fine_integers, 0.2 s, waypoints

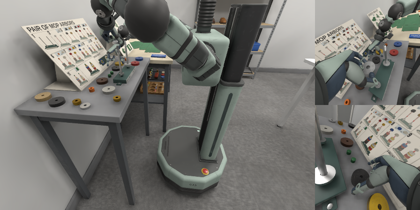R 530 -82 858, -22 32 -92, 82 58 0, 56, tips 13 -7 104, 13 86 104, 5 37 62, -9 34 56. L 443 62 1004, -29 -41 -86, -82 57 0, 20, tips 14 -17 90, 14 -62 91, 5 -37 57, -9 -35 50. Base. Camera 177 740 1150, 9 -81 -57, -99 -11 0
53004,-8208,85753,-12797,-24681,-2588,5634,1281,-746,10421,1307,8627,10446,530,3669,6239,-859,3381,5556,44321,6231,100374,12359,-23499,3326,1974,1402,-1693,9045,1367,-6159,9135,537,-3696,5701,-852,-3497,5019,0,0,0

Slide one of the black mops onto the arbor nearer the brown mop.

53003,-8210,85750,-12849,-24697,-2659,5596,1268,-661,10421,1310,8595,10488,530,3665,6170,-859,3302,5561,44324,6224,99054,12358,-23504,3323,471,1412,-1985,8976,1368,-5854,9035,537,-3674,5530,-855,-3494,4930,1,3,3
